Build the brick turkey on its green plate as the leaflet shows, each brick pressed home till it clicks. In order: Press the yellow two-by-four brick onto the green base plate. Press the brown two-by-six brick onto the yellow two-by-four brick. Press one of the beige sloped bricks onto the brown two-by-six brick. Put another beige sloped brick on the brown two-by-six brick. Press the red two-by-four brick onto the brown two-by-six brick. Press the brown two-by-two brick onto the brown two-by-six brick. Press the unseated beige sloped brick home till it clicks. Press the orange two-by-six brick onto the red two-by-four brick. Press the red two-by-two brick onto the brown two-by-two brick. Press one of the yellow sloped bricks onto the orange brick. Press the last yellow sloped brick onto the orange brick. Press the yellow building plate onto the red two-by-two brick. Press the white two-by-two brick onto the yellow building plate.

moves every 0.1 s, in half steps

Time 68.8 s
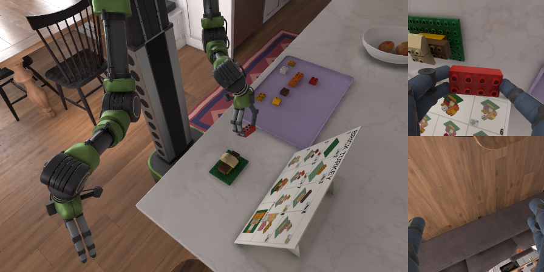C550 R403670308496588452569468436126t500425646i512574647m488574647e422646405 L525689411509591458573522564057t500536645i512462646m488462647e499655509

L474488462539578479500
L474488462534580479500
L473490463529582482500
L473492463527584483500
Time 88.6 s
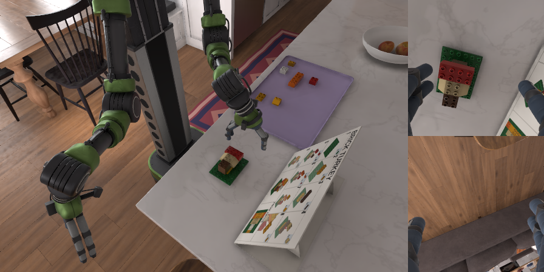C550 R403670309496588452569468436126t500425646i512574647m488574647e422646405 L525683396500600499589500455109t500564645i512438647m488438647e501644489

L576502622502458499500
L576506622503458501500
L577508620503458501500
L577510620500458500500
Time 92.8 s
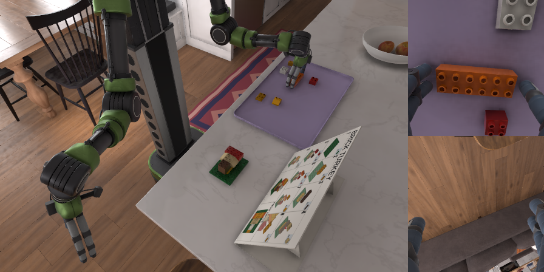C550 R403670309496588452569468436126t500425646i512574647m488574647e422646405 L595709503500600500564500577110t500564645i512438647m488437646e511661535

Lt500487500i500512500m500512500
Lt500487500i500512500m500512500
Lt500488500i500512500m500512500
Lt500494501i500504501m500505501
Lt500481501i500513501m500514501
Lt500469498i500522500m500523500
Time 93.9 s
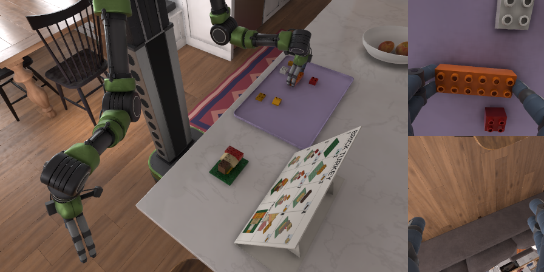C550 R403670309496588452569468436126t500425646i512574647m488574647e422646405 L595707503500600500564500577089t500552645i512446647m488446646e511661535

L471442464500522500500
L449442437500532500500
L434450413498538501500
L424460400498540501500
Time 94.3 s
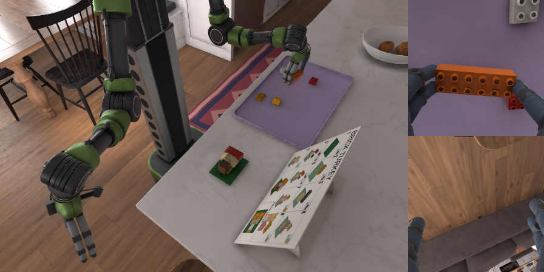C550 R403670309496588452569468436126t500425646i512574647m488574647e422646405 L588698494501600500575499566089t500552645i512446647m488446646e508661534

L423468396498542501500
L420474396501542502500
L420476396500542500500
L420476396498542501500
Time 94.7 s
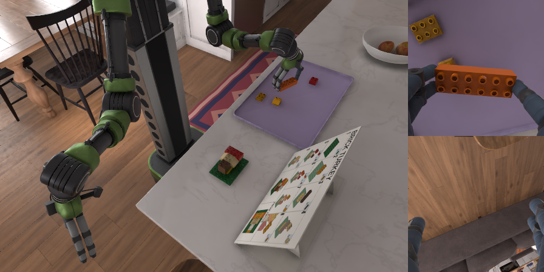C550 R403670308496588452569468436126t500425646i512574647m488574647e422646405 L575693475500600501589499545089t500552645i512446647m488446646e506661531

L420476396498542501500
L420476396498542501500
L420478396498542501500
L420478396498542501500
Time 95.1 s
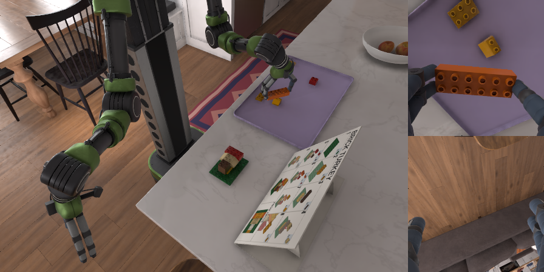C550 R403670309496588452569468436126t500425646i512574647m488574647e422646405 L561689457501600500598499522089t500552645i512446647m488446646e505660526

L422476395499542503500
L420476396499542503500
L422478395498542501500
L420480396498542501500
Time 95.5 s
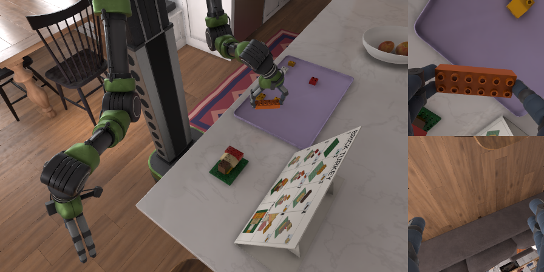C550 R403670308496588452569468436126t500425646i512574647m488574647e422646405 L547685438500600501600500496089t500552645i512446647m488446646e504658517

L420482396498542501500
L419482394498542501500
L419486394498540501500
L419490394498540501500
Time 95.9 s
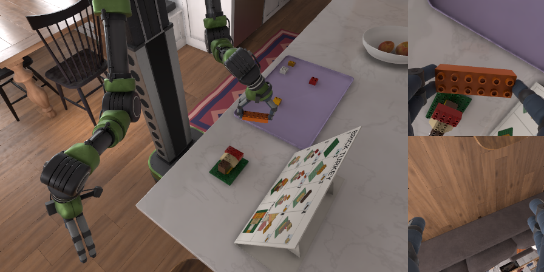C550 R403670309496588452569468436126t500425646i512574647m488574647e422646405 L533682420500600500596500472089t500552645i512446647m488446646e502654506

L420496396498542501500
L420500396498542501500
L424508403498540501500
L433518416498536501500
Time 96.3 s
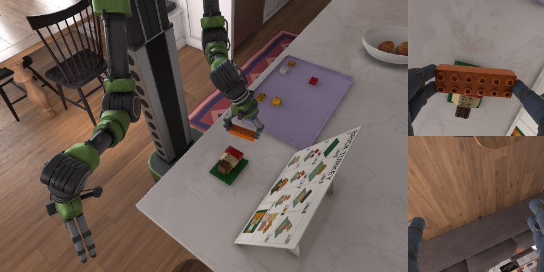C550 R403670308496588452569468436126t500425646i512574647m488574647e422646405 L521682403500600501588500452089t500552645i512446647m488446646e499648494

L450526438498528501500
L472534465498518501500
L489530488
L497518499
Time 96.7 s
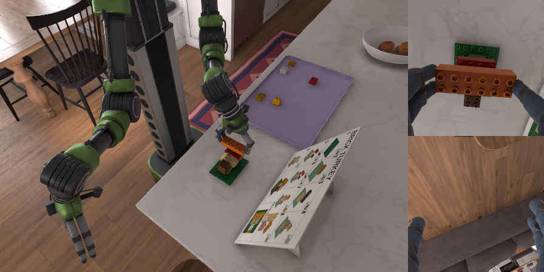C550 R403670308496588452569468436126t500425646i512574647m488574647e423646405 L513688393500600501579501438089t500552645i512446647m488446646e497645489

hold
hold
hold
L501508502500502500500
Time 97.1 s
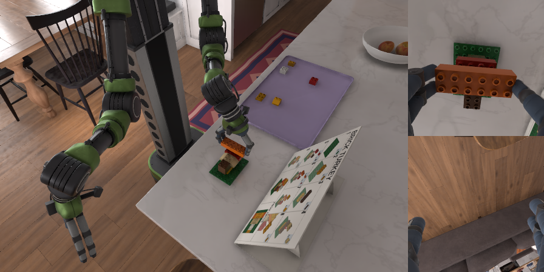C550 R403670309496588452569468436126t500425646i512574647m488574647e422646405 L513689392500600500579500438089t500552645i512446647m488446646e497645489

L501518502
L502522504502502499500
L500518504
L500510504
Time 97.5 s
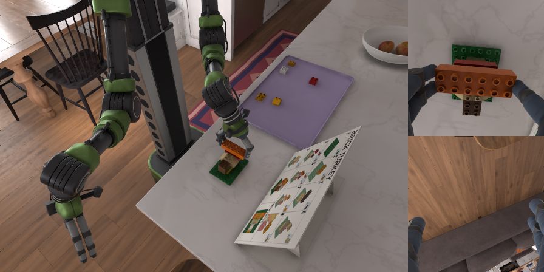C550 R403670309496588452569468436126t500425646i512574647m488574647e422646405 L513692392500600501578501437089t500552645i512446647m488446646e497645489

hold
L499500503
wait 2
L499500503
L499506503
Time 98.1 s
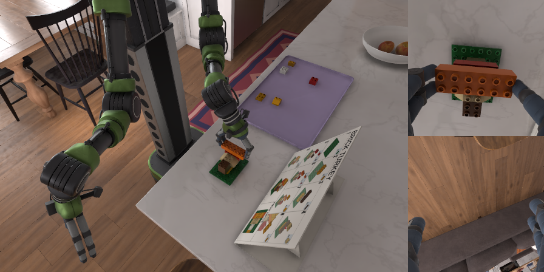C550 R403670309496588452569468436126t500425646i512574647m488574647e422646405 L513693392500600501578501437089t500552645i512446647m488446646e497645489

L499516503
L499524503
L500528504
L500532504
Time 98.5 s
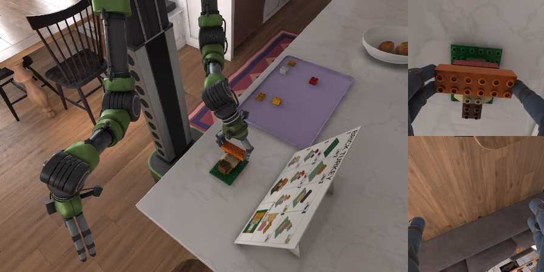C550 R403670309496588452569468436126t500425646i512574647m488574647e423646405 L513694392500600500578500437089t500552645i512446646m488446646e497644489

L500532504
L500524504
L500512504
L498502505
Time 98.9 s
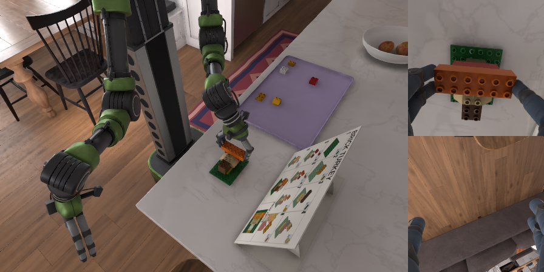C550 R403670309496588452569468436126t500425646i512574647m488574647e423645405 L513695392500600501578501437089t500552645i512445646m488446646e497644489

L498500505
L498500505
hold
hold
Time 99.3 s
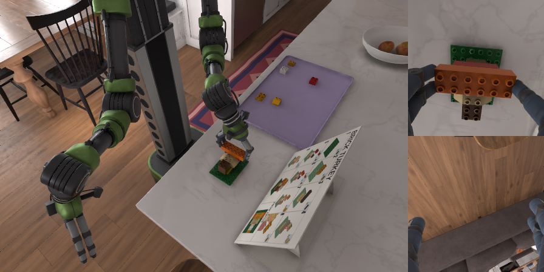C550 R403670308496588452569468436126t500425646i512574647m488574647e422646405 L513695392500600501578501438089t500552645i512446647m488446646e497645489

L500500504t500476499i500520500m500521500
L499496503t500492501i500507501m500507501
L499490503t500501500i500499500m500499500
L499482503t500502500i500498500m500498500
L500466504t500503500i500497500m500497500
